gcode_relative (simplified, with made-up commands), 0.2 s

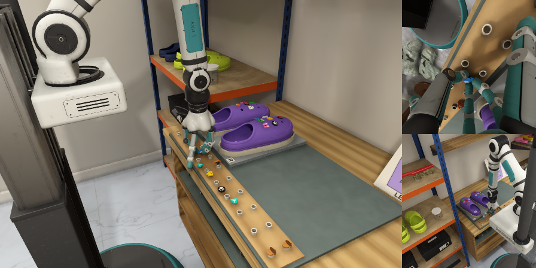R 388 -30 32, 0 0 -100, 92 -39 0, 13, tips 0 -15 147, 111 -36 131, 8 11 147, -9 12 147, -111 -36 131. Base. Camera 84 -767 541, 34 80 -49, 91 -41 -5

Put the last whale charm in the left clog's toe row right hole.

G91 G1 X-0.3 Y-0.1 Z1.7 A0.0 B0.0 C0.0 S0.2
M100 (index) -3.2 1.2 3.6
M100 (little) 3.5 0.7 2.9
